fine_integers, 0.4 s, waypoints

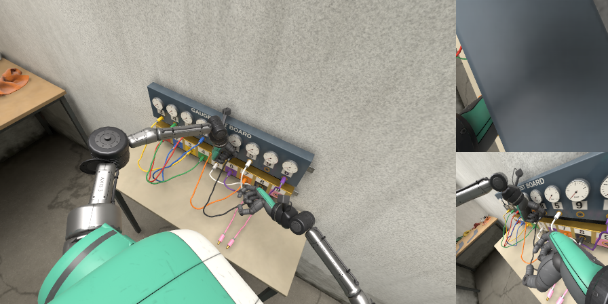R 398 77 266, -46 75 -47, 88 45 -14, 15, tips 17 26 106, 17 69 108, 6 43 74, -10 41 66, -21 39 60. L 593 194 216, 30 -66 -69, 6 -71 70, 2, tips 13 -36 104, 18 -61 108, 7 -45 63, -10 -43 56, -22 -42 51. Base. Camera 45 -27 967, 58 26 -77, 50 -86 8
39843,7727,26614,-11672,-17502,-5313,1531,1722,2561,10631,1706,6852,10760,645,4331,7428,-982,4052,6595,-2109,3891,5984,59285,19406,21576,23467,2166,3352,167,1314,-3620,10428,1799,-6073,10776,669,-4500,6283,-996,-4343,5596,-2179,-4206,5097,0,0,0

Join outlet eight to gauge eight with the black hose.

39936,7745,26571,-11673,-17494,-5305,1583,1727,2524,10631,1707,6891,10767,646,4334,7440,-971,4048,6567,-2172,3963,5906,59108,19447,21462,23262,1942,4328,541,1327,-3322,10450,1816,-6359,10810,667,-4502,6273,-1013,-4275,5646,-2195,-4166,5124,3,3,0
